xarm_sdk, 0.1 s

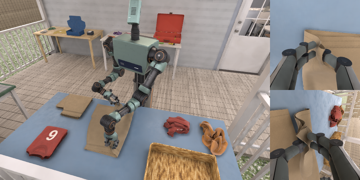R 237 -54 904, -23 82 -53, -19 50 85, 0, tips 0 -21 143, 12 -8 143, -12 -5 144. L 576 171 877, -2 3 -100, 35 -94 -4, 0, tips 0 10 146, 12 -5 148, -12 -4 147. Base. Camera 968 601 1761, -67 -44 -59, -55 83 1
right.set_servo_cartesian([237.5, -53.6, 903.9, 122.0, 2.3, -163.0])
right.set_gripper_position(0)
right.move_thumb(0.0, -20.7, 142.8)
right.move_index(11.5, -7.8, 142.5)
right.move_middle(-11.5, -5.2, 143.8)
left.set_servo_cartesian([576.2, 171.0, 876.6, -178.0, 0.2, 20.3])
left.set_gripper_position(0)
left.move_thumb(0.0, 10.0, 146.1)
left.move_index(11.5, -5.2, 147.7)
left.move_middle(-11.5, -4.1, 147.3)
base.move(0.0, 0.0, 0.0)

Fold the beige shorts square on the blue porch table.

right.set_servo_cartesian([236.5, -52.3, 904.4, 122.0, 2.3, -163.0])
right.move_thumb(0.0, 5.7, 129.9)
right.move_index(11.5, -23.6, 131.5)
right.move_middle(-11.5, -23.7, 130.5)
left.set_servo_cartesian([575.6, 172.6, 876.8, -178.0, 0.2, 20.3])
left.move_thumb(0.0, -24.9, 123.1)
left.move_index(11.5, 24.5, 130.3)
left.move_middle(-11.5, 23.8, 130.2)
base.move(19.4, -52.3, 0.0)
